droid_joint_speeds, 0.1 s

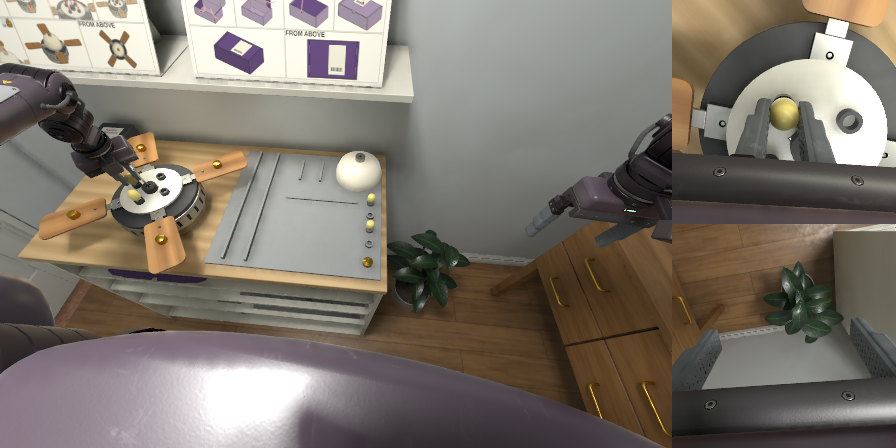R joints 146 61 -145 110 -79 21 129, 434 -357 1093, 0 0 -100, 0 100 0, 110. L joints 97 67 -117 51 -65 8 -56, 506 656 968, 15 15 -98, 73 -68 0, 22. Torso joints 799. Base. Head 10 57. Camera 125 14 1496, 53 10 -84, 18 -98 0

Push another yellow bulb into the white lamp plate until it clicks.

[0.00, 0.00, 0.00, 0.00, 0.00, 0.00, 0.00, 0.00, -0.03, 0.00, 0.00, 0.01, 0.03, -0.01, 0.02, 0.62, 0.000, 0.000, 0.000, 0.00, 0.00, 0.00]
